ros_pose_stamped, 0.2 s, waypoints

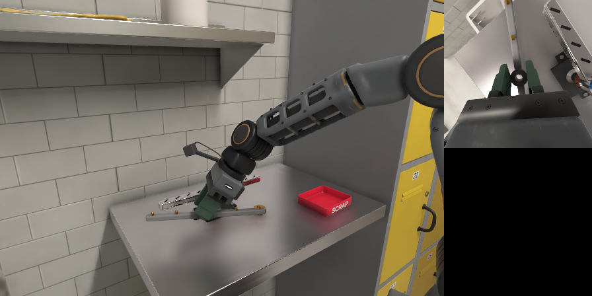R 535 118 89, 39 42 -82, 74 -67 1, 30. Base. Camera 128 520 400, 63 -72 -29, -75 -66 -1
pose: {position: {x: 0.5350, y: 0.1175, z: 0.0889}, orientation: {x: -0.871, y: -0.386, z: -0.279, w: 0.118}}
gripper: {position: 0.0297}
base: {forward: 0.0000, left: 0.0000, turn_left: 0.000}

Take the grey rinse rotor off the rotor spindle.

pose: {position: {x: 0.5173, y: 0.1430, z: 0.0578}, orientation: {x: -0.893, y: -0.333, z: -0.284, w: 0.105}}
gripper: {position: 0.0000}
base: {forward: 0.0002, left: 0.0000, turn_left: 0.000}
